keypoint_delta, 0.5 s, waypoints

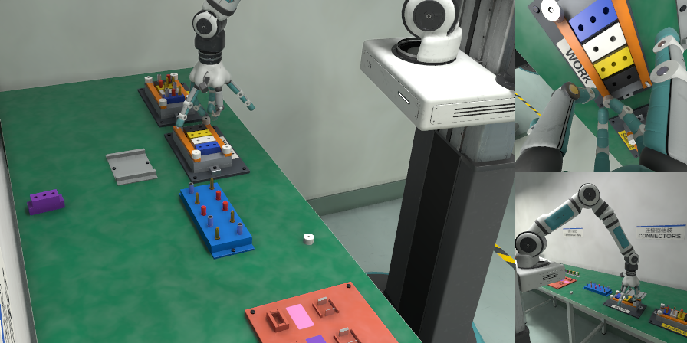R -99 792 1548, 0 100 0, -50 0 87, 25, tips 0 -20 146, 105 -34 136, 15 14 146, -9 19 146, -105 -34 136. Base. Camera 884, 2 53 85, 100 -3 0

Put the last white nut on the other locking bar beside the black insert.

R564499385525500525475500475t500498500i507498494m498503500r497499501l493498494 B500500500
